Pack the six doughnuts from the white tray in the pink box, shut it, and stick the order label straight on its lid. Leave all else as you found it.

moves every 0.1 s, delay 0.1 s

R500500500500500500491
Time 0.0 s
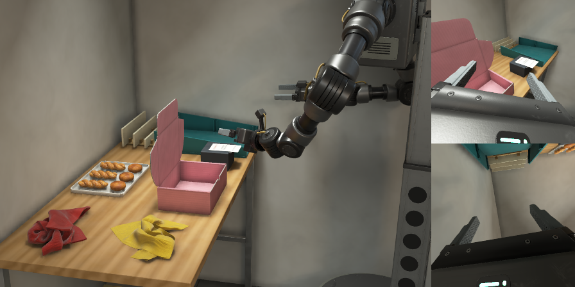C519 R563651843404507525475511404110e693644820 L515655713448516584582534545110e575595622

R500492500
R500480500500500500477
R500465501
R500454501500500500483
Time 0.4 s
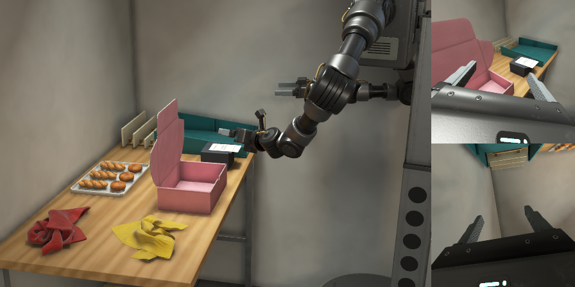C519 R563643843404507525475511404087e693644820 L515655713447516584582534545110e575595622

R500447500
R500445500500500500485
R500446500
R500447500500500500492
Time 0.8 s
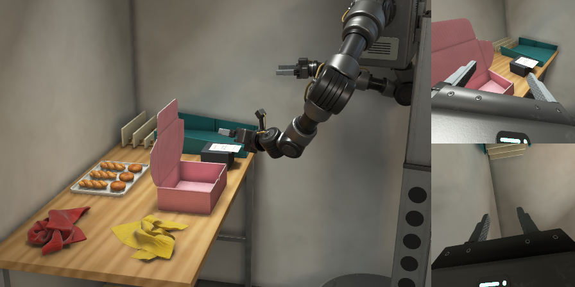C519 R563622844404507525475511404058e688645822 L515655713447516584582534545110e575595622

R500453500
R500463500
R500477500
R500490500
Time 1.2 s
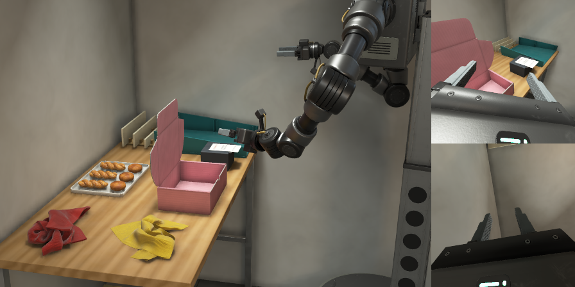C519 R563606843404507525476511404050e679646822 L515655713447516584582534545110e575595622

hold
hold
hold
B501500505
R500500500 B504500512
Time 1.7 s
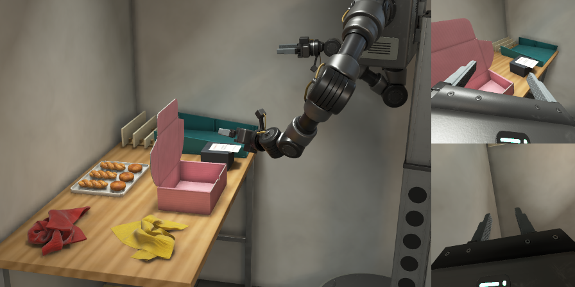C519 R563606843403507525476511404050e678647822 L515655713447516583582534546110e575595622

B506500521
B509500529
L500500499 B511500538
R499500499 L500500499 B513501545
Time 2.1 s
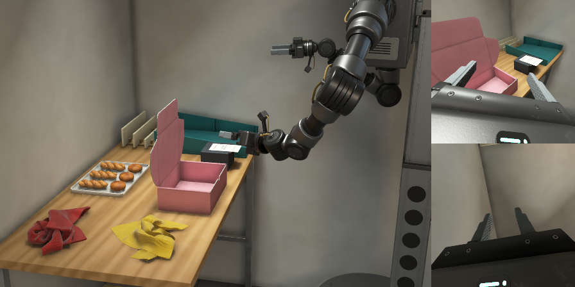C519 R552606836402507517484511402050e669647825 L515655702440516579578534552110e583595617

B515501552
L500500499 B517501557
B518501563
R499500500 B520501569
